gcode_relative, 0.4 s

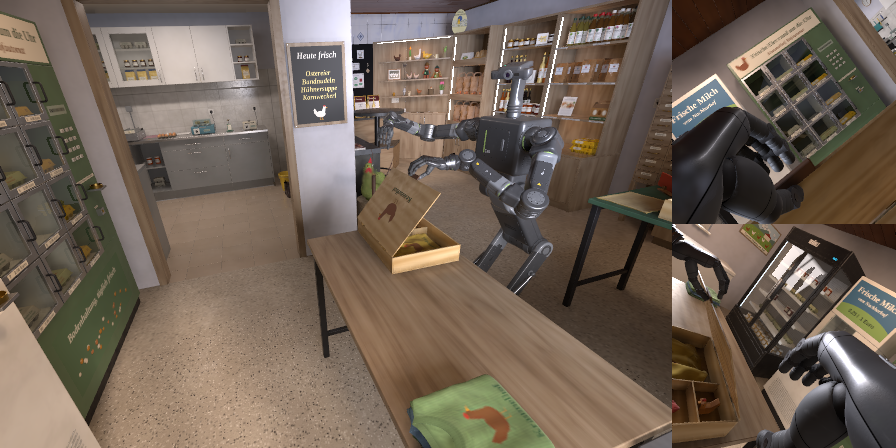R 479 -337 1203, 30 43 -85, 48 70 53, 62, tips 15 8 124, 21 85 125, 4 85 125, -12 86 121, -28 88 109. L 532 55 1139, 66 -26 -71, -66 26 -71, 22, tips 15 -28 125, 21 -65 125, 4 -65 125, -13 -66 122, -27 -68 109. Base. Camera 1222 1259 1543, -23 -88 -42, -96 28 -6

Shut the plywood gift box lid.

T1 G91 G1 X-0.4 Y0.1 Z0.1 A0.0 B0.0 C0.0 S62.1
T2 G91 G1 X-31.0 Y0.5 Z-26.7 A-1.2 B-2.3 C-0.4 S20.2
T2 M100 (thumb) 0.2 -1.5 -1.4
